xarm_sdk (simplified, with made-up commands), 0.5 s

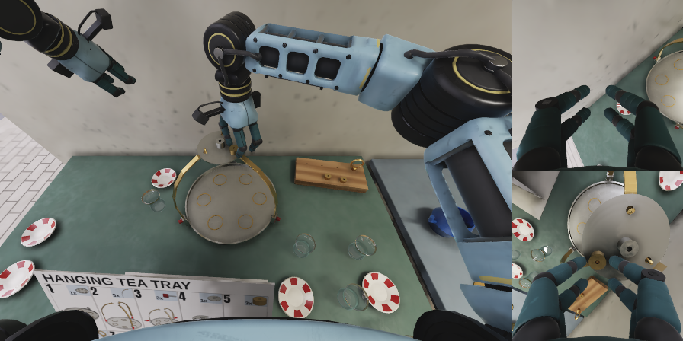R 469 39 300, 0 0 -100, 84 54 0, 30, tips 18 -23 131, 19 23 131, -19 23 131, -19 -22 131. L 579 327 409, 64 0 -77, -54 -71 -45, 21, tips 19 18 131, 19 -18 131, -19 -18 131, -19 18 131. Base. Head 0 52. Camera 129 2 634, 61 0 -79, 0 -100 0
right.set_servo_cartesian([468.9, 39.5, 300.4, -179.8, 0.1, 122.8])
right.set_gripper_position(228)
right.move_thumb(18.1, -22.8, 131.2)
right.move_index(18.6, 23.4, 130.8)
right.move_middle(-18.6, 22.8, 131.2)
right.move_ring(-18.6, -22.5, 130.8)
left.set_servo_cartesian([579.3, 327.4, 408.7, -149.4, -26.9, -52.5])
left.set_gripper_position(156)
left.move_thumb(19.1, 18.5, 131.0)
left.move_index(18.6, -18.2, 131.2)
left.move_middle(-18.6, -18.3, 130.6)
left.move_ring(-18.6, 17.6, 130.8)
base.move(0.0, 0.0, 0.0)
head.move(0.0, 52.1)

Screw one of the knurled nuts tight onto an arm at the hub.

right.set_servo_cartesian([468.8, 39.4, 300.7, -180.0, 0.1, 123.6])
right.set_gripper_position(166)
right.move_thumb(18.1, -18.4, 131.2)
right.move_index(18.6, 19.4, 130.8)
right.move_middle(-18.6, 17.9, 131.3)
right.move_ring(-18.6, -18.5, 130.8)
left.set_servo_cartesian([579.3, 327.4, 408.7, -149.4, -26.8, -52.5])
left.set_gripper_position(157)
left.move_thumb(19.1, 18.6, 131.1)
left.move_index(18.6, -18.9, 131.3)
left.move_middle(-18.6, -18.9, 130.6)
left.move_ring(-18.6, 17.6, 130.9)
base.move(0.0, -0.1, 0.0)
